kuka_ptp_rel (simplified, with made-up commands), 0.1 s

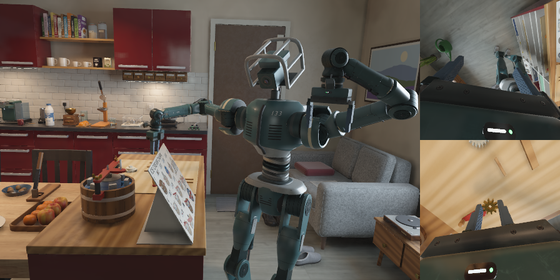R joints 83 121 -90 102 -92 81 57, 188 -637 151, 1 -8 -100, -97 -26 1, 33. L joints 155 67 -117 108 -56 115 -137, 323 339 424, 0 0 -100, 0 -100 0, 110. Torso joints 481. Base. Camera 1314 646 564, -77 -61 -20, -62 78 3

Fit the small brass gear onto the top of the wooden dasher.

R: PTP_REL {A1 0.68, A2 -2.84, A3 1.14, A4 0.18, A5 0.10, A6 1.69, A7 -0.66}
R: GRIP(19.6)
